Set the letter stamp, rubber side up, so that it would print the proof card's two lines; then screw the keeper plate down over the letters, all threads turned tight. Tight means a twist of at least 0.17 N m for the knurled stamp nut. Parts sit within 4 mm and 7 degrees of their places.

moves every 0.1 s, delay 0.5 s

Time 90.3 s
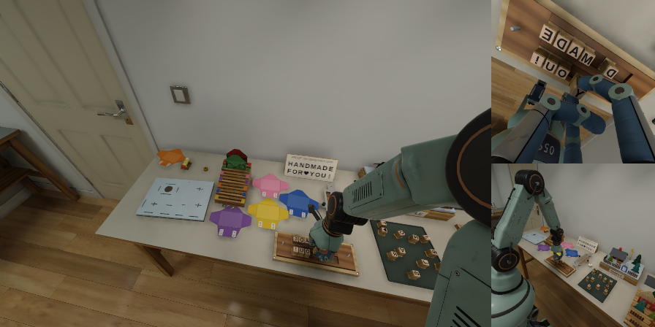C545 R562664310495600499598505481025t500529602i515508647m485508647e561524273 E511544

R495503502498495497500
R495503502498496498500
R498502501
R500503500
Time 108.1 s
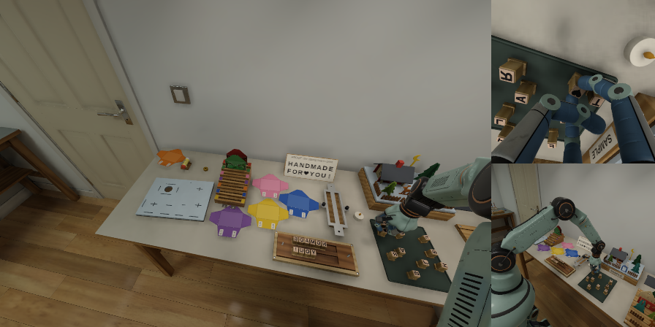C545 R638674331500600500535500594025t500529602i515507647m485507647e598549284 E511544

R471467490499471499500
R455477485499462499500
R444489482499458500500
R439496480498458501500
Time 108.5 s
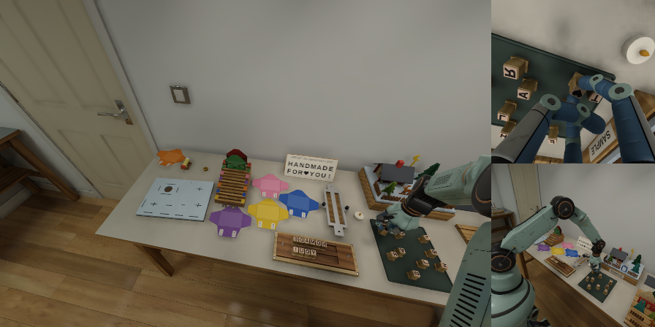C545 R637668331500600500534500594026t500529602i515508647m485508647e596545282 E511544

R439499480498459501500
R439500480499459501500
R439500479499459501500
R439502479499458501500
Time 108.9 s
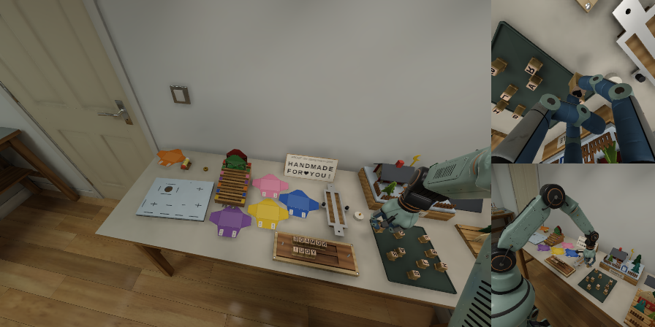C545 R619658325501600500482500598026t500529602i515508647m485508647e585532275 E511544

R441504481499458501500
R453508485499462501500
R467513489499468501500
R483518495499481501500
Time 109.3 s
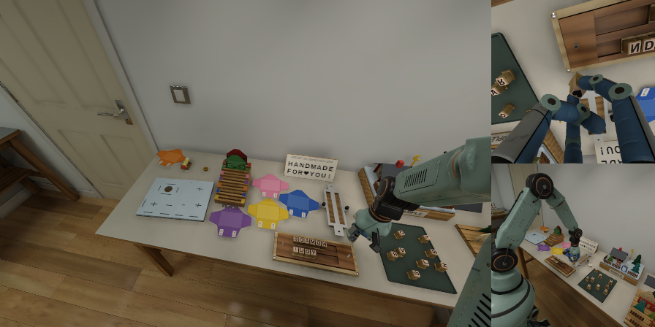C545 R593657316501600499429501570026t500529602i515508647m485508647e572524270 E511544

R495519499
R500512500
hold
R500500500
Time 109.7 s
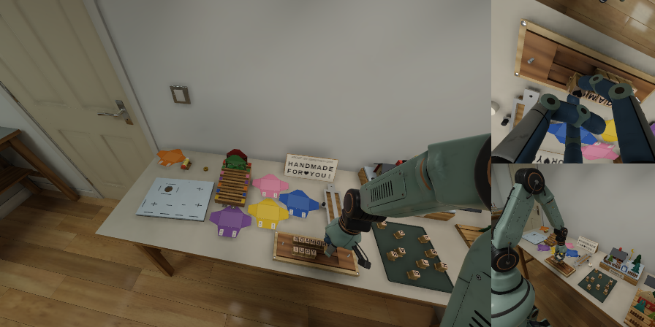C545 R572661309501600498402502520026t500529602i515508647m485509647e564522269 E511544

hold
hold
R498501500502503500500
R495501500503505500500
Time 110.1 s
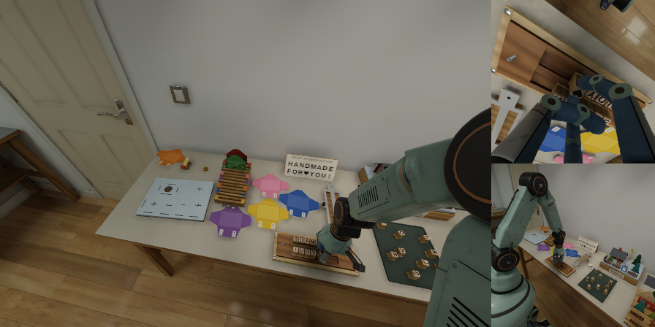C545 R571666309501600498401501514026t500529602i515508647m485509647e564524273 E511544

R496501500502504500500
R498502500
R500503500
R500504500
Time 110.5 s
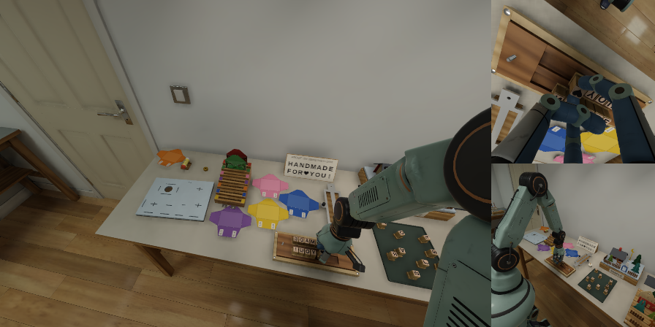C545 R570666309501600499401501516026t500529602i515508647m485509647e564524273 E511544

R500505500
R499505500
R499505500
R499504500
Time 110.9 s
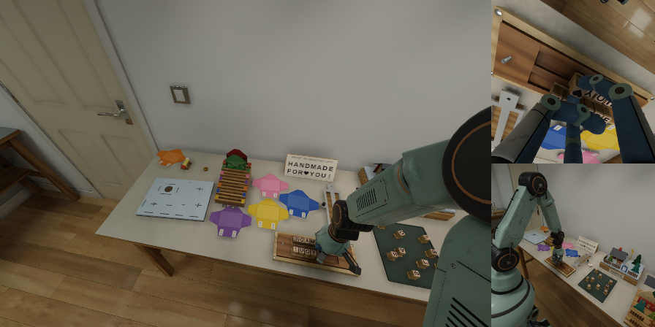C545 R569667309501600501402501520026t500529602i515508647m485509647e563524273 E511544

R499502500
R499501500
hold
hold
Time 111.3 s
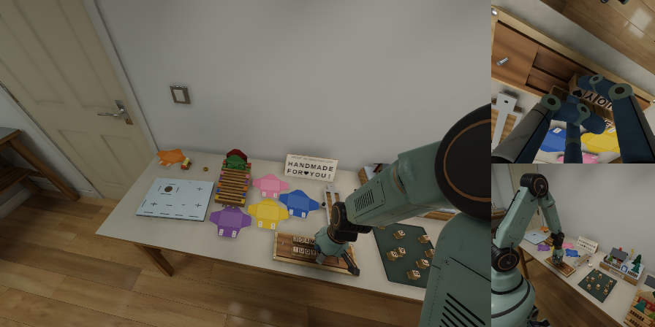C545 R569669309501600501402501520026t500529602i515508647m485509647e563526275 E511544

hold
Ri503501500m497502500
hold
Ri502502500
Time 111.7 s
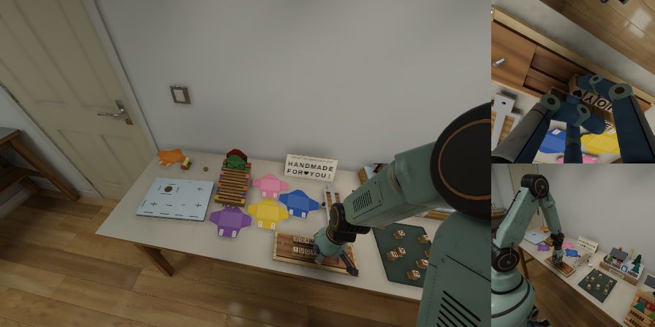C545 R569670309501600501402501520026t500529602i515508647m485508647e563526275 E511544

Ri502502500m497502500
Ri503502500m498501500
hold
hold
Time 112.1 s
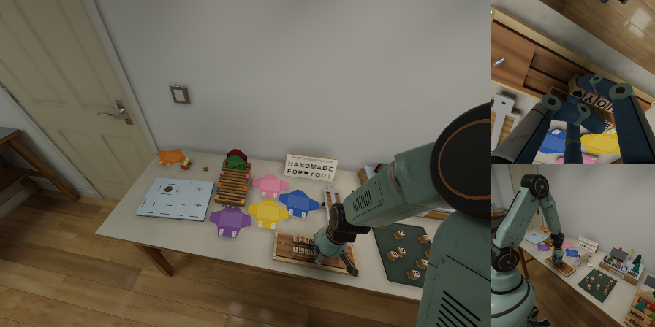C545 R569670309501600501402501520028t500529602i517508647m483510647e563526275 E511544

Rm498500500
hold
hold
R504488500m498501501
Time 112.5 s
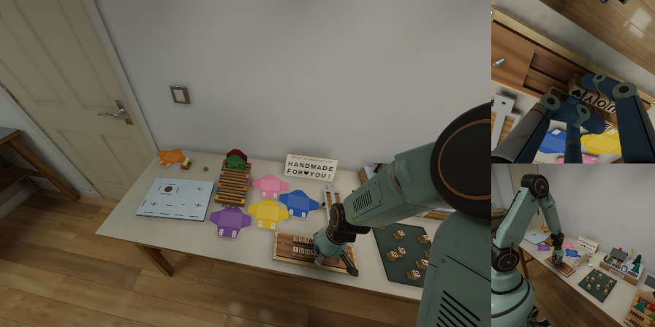C545 R569670309501600501402501520032t500529602i519511647m482511647e563526275 E511544

R511477500
R529479500500499500500m500501500
R549487501
R561494502500499500500
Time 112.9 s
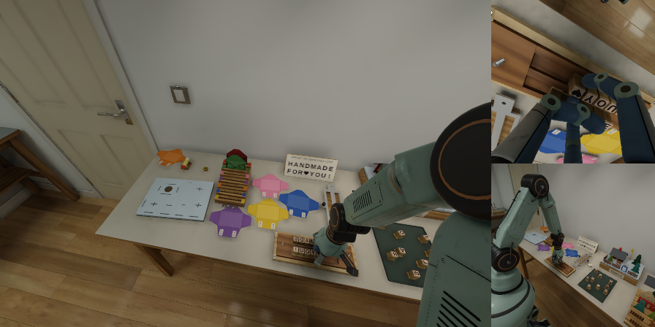C545 R569670309501600501402501520033t500529602i520511647m481510647e563526275 E511544

R565498502
R566499501499498499500
R565500501499498499500
R566502501
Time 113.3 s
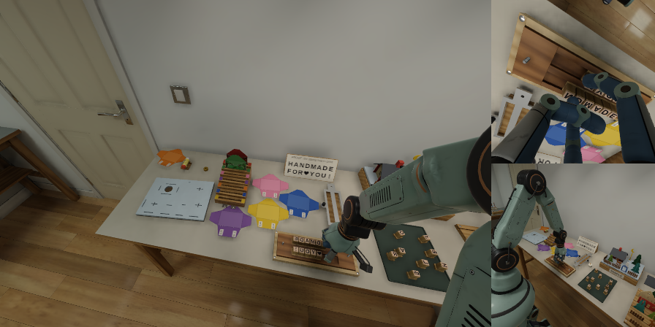C545 R581662309500600501402500519034t500529602i520511647m480512647e568522269 E511544

R565503501500499499500
R558506501
R549510501499499499500
R531515501
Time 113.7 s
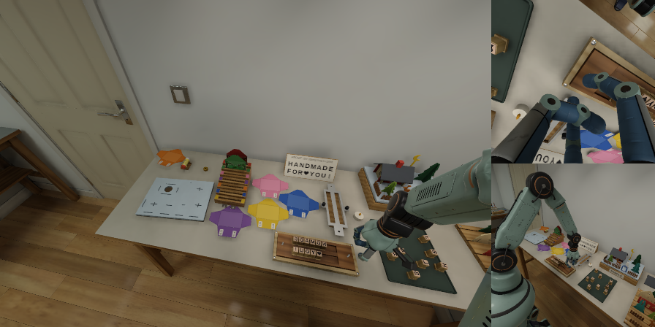C545 R609661310500600501401500516034t500529602i520511647m480512647e581526269 E511544

R514516501
R504511500
hold
hold
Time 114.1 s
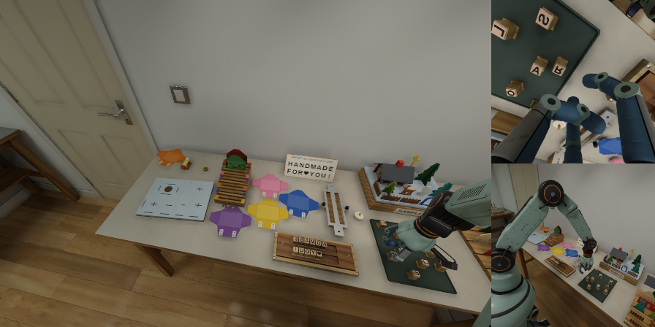C545 R634664310500600500401500515033t500529602i520511647m480512647e594534271 E511544

hold
R499505500
R499509499
R499511499
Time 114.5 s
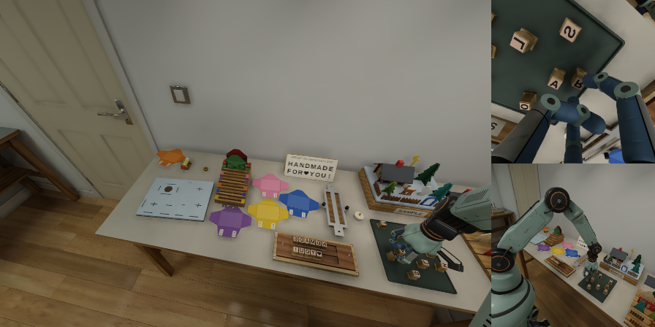C545 R638668310500600500401500515034t500529602i520511647m480512647e598537273 E511544

R500510500
R500507500
R500504500
hold
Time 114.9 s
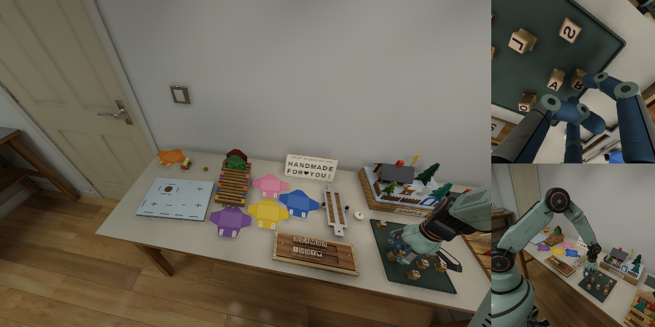C545 R638670310500600500401500515033t500529602i520511647m480512647e598538274 E511544

hold
R500500500
hold
Ri497499500m502498500
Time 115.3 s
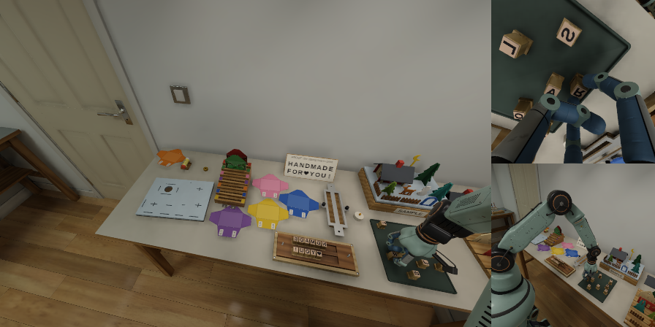C545 R638674310500600500401500515034t500529602i520511647m480512647e599540275 E511544

hold
Rm502498501
Ri497499500m503499500
Rm504498500
Ri497498500m504498499
Ri497498500
Rm505498498
